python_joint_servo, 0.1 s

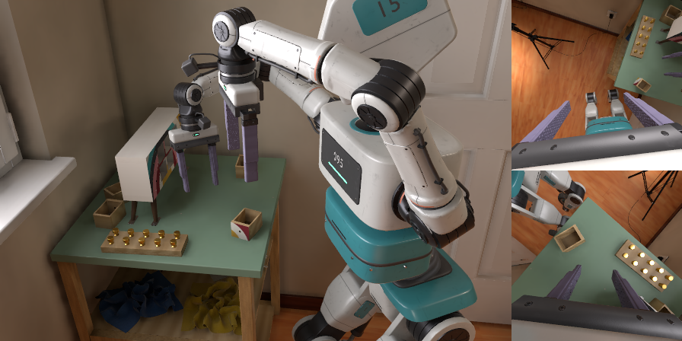R joints -48 111 52 107 112 -83 -65, 411 -337 903, -2 17 -99, 99 13 1, 74. L joints 152 9 -115 75 -29 99 -123, 371 28 1162, 0 0 -100, 0 -100 0, 128. Torso joints 265. Base. Camera 568 879 1630, -22 -84 -49, -96 27 -4
right.servo_j([-0.834, 1.937, 0.901, 1.863, 1.963, -1.455, -1.140])
right.gripper.move(0.074)
left.servo_j([2.649, 0.150, -1.999, 1.309, -0.513, 1.722, -2.143])
left.gripper.move(0.128)
torso.move(0.265)
base.move(0.000, 0.000, 0.000)

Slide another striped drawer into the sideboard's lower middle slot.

right.servo_j([-0.869, 1.981, 0.907, 1.903, 1.985, -1.465, -1.507])
